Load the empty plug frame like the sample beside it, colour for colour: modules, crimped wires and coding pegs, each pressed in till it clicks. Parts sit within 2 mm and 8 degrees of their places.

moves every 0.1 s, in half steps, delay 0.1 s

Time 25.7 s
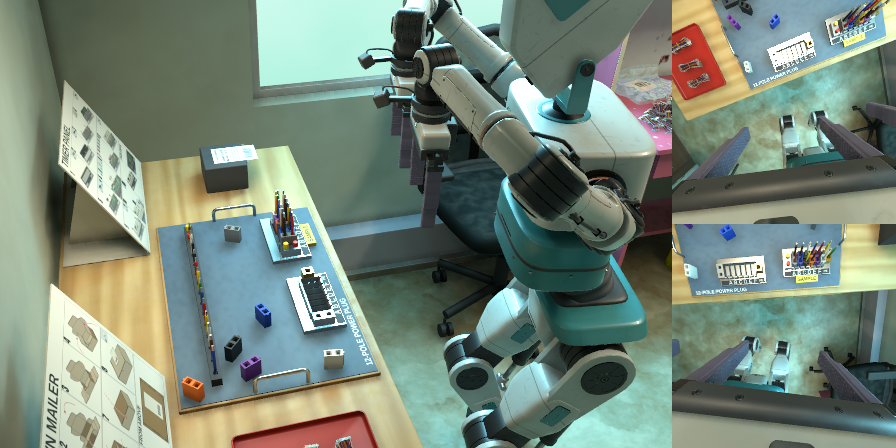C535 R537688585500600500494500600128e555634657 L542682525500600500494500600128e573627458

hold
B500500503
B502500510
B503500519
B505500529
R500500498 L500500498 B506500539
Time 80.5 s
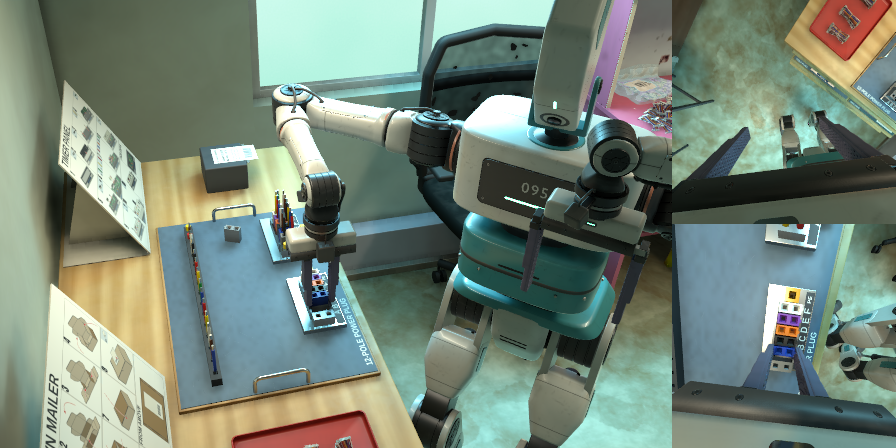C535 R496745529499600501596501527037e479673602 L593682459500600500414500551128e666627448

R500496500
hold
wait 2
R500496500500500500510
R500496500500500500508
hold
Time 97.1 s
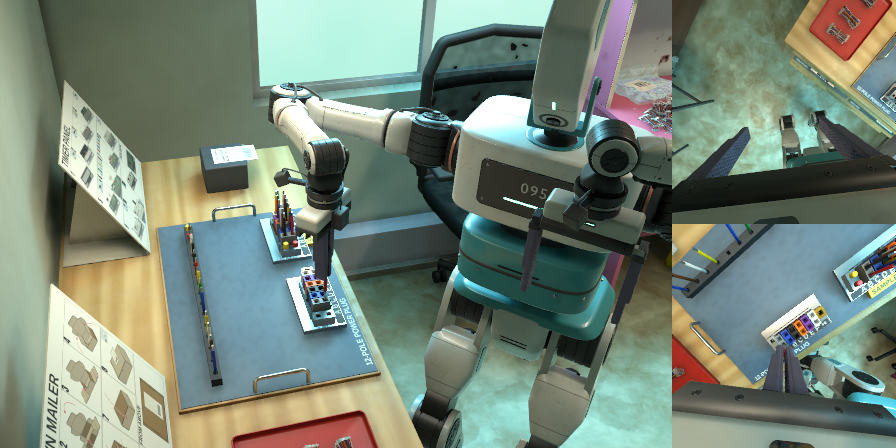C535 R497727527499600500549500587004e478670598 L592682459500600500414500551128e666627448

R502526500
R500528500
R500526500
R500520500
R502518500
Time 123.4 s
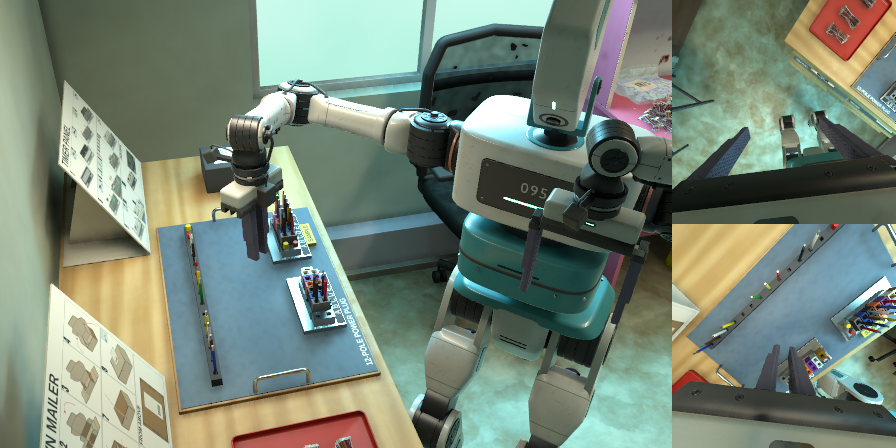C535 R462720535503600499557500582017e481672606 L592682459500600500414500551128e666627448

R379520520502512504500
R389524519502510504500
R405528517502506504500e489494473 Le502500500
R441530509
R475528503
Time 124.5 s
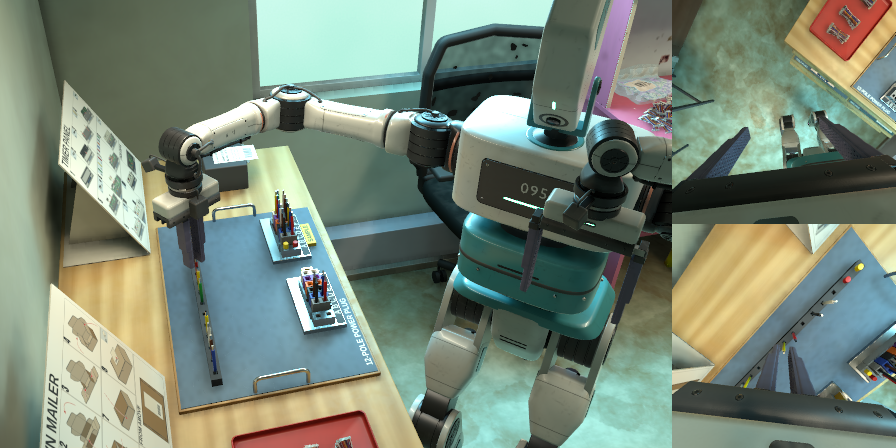C535 R432730540500600500563500577017e478672599 L592682459500600500414500551128e666627448

R500546500
R500544500
R500528500500500502483
hold
hold
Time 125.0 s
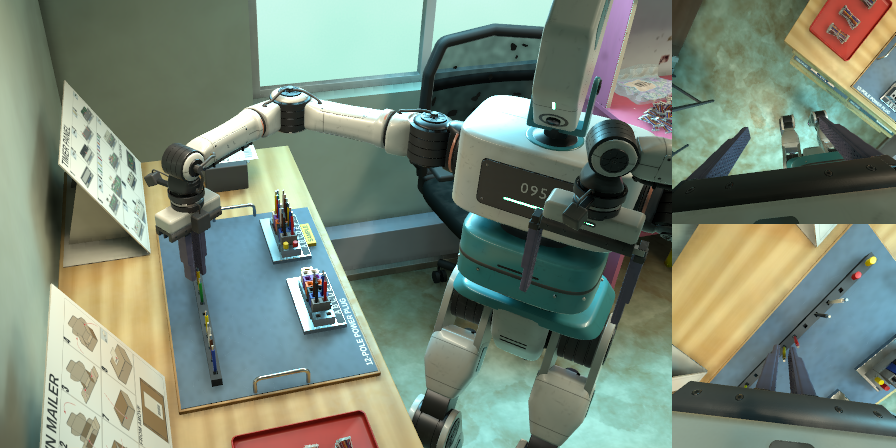C535 R432739540499600500563500577017e478673599 L592682459500600500414500551128e666627448

R500500500
hold
hold
hold
hold
R500498500
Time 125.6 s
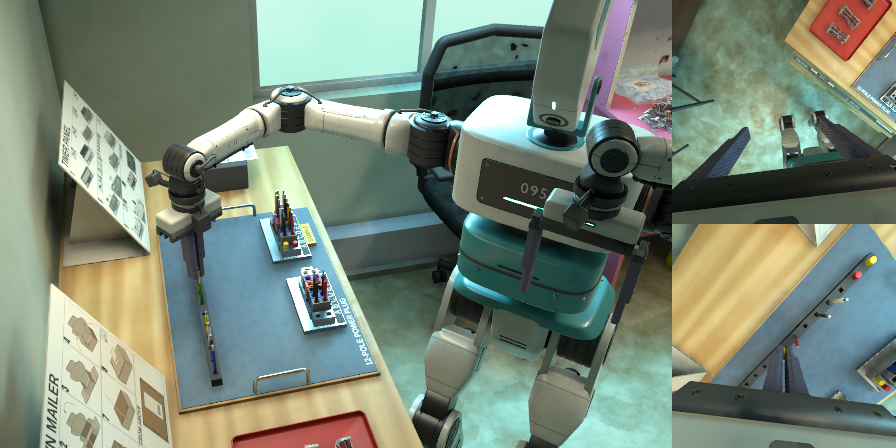C535 R432739540499600500563500577004e478673600 L592682459500600500414500551128e666627448

R500482500
R502464498
R521456496
R545456493502498500500
R580466491502494498500
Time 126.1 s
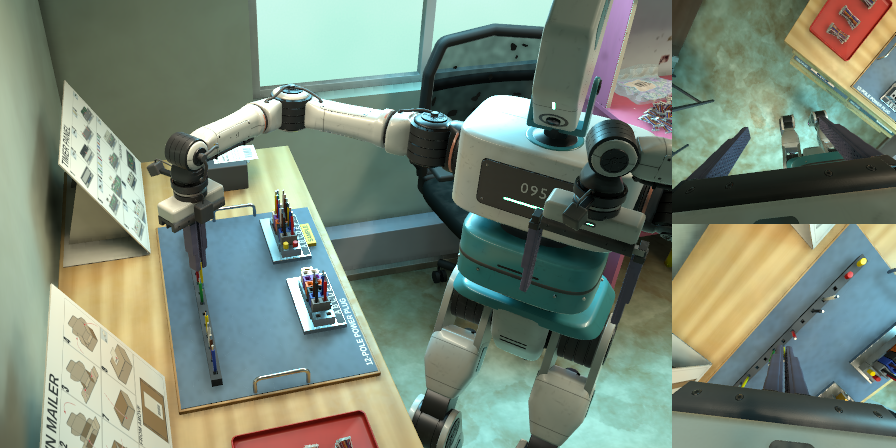C535 R435731540499600500563501577004e479672600 L592682459500600500414500551128e666627448

R610476487500490498500
R625482484500486498500
R629484483500486498500
R629484483500486496500
R627486485500488496500
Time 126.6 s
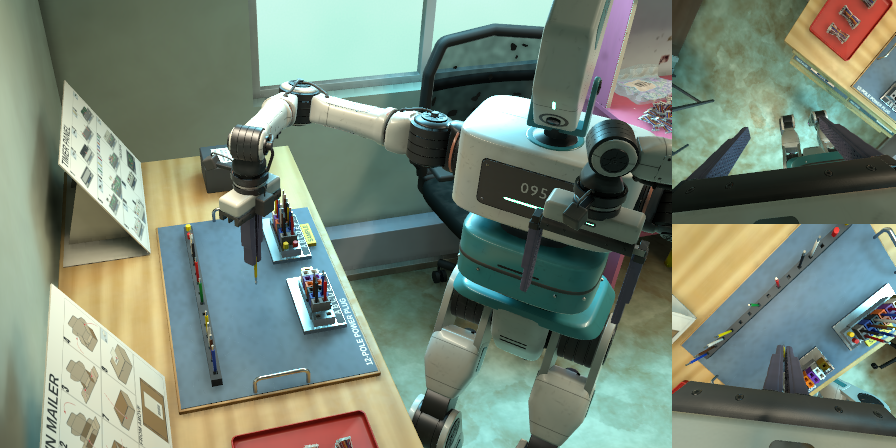C535 R466725536498600501555501584004e482672607 L592682459500600500414500551128e665627448

R622494490500490496500
R611502497
R580508503
R548510506
R524508505
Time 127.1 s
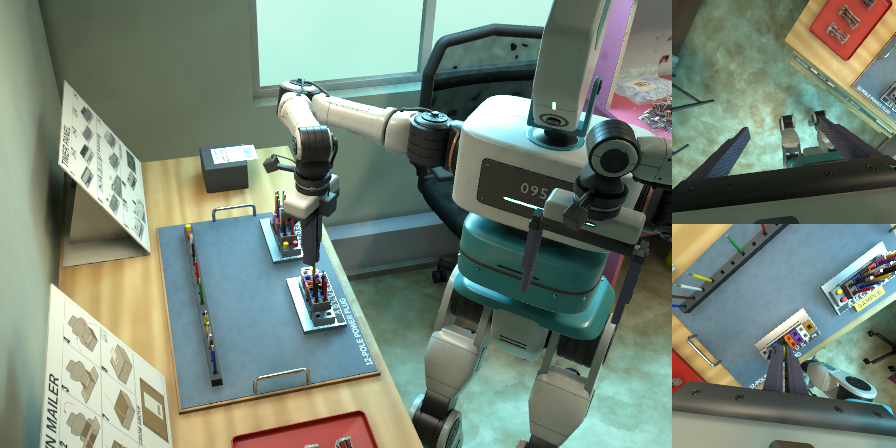C535 R493725535499600501550500587004e482672607 L592682459500600500414500551128e665627448

R512506503
R506504501500498500500
hold
hold
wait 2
R500504500
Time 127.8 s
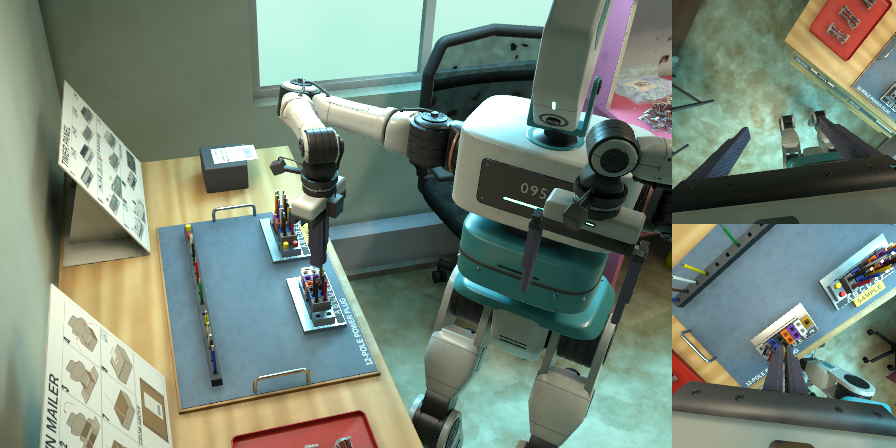C535 R495726536499600501549500587004e482672608 L592682459500600500414500551128e666627448

R500508500
R500516500498500502500
R500522500
R500526500
R500528500
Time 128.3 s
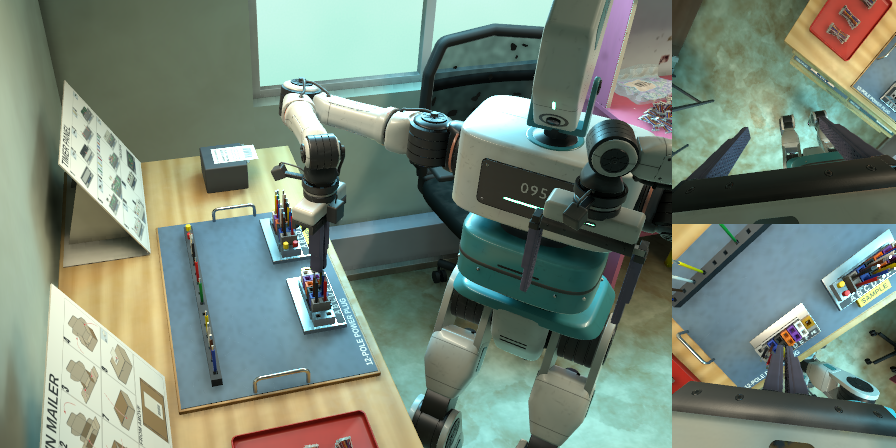C535 R495730536499600500549501587004e483673609 L592682459500600500414500551128e666627448

R500524500
R500520500
R500518500
hold
R500508500
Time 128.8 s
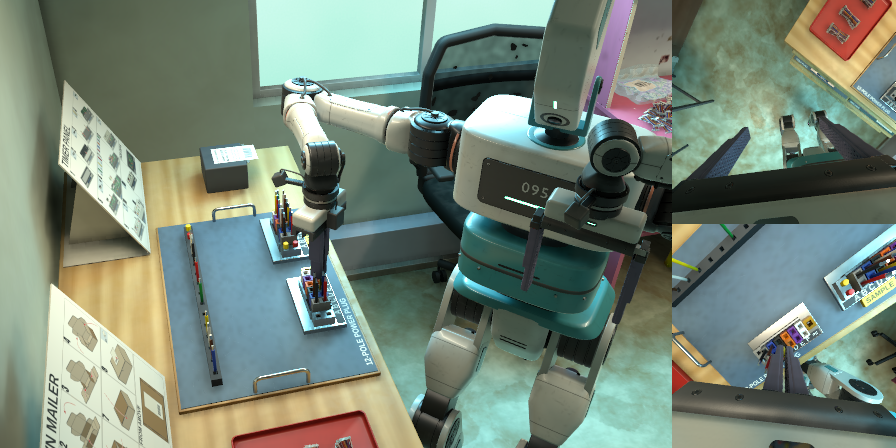C535 R495733536498600500549501587004e483673610 L593682459500600500414500551128e666627448

R500498500
R500496500
hold
hold
hold
R500496500500500500510
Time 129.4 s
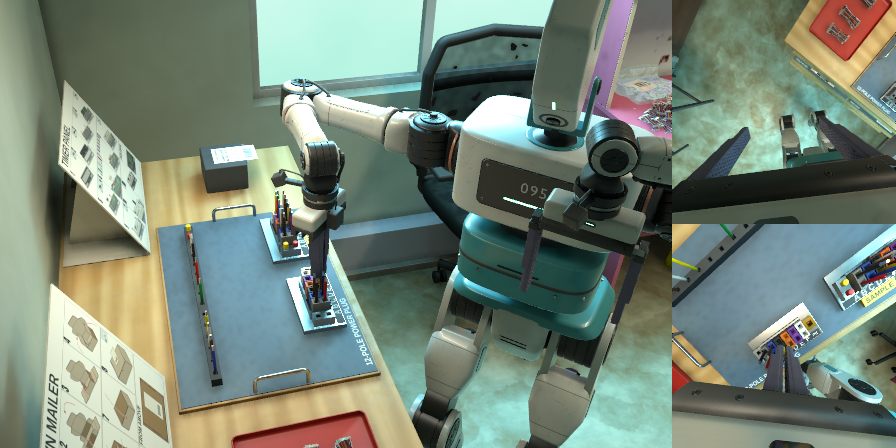C535 R495733536499600500549501587004e483673610 L592681459500600500414500551128e666627448

R500496500500500500508
hold
hold
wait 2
R500498500
R500482500
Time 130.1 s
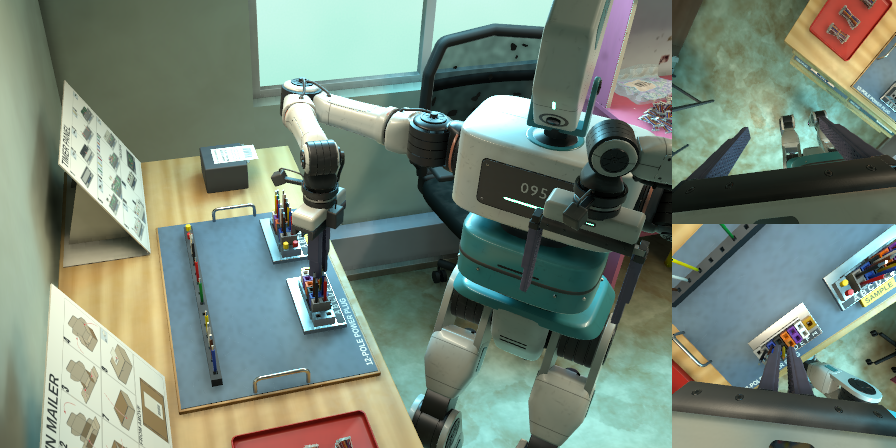C535 R495732536499600500549501587012e483673610 L592682459500600500414500551128e666627448

R500460500
R496436504
R483424508
R453450523
R421486539502502500505
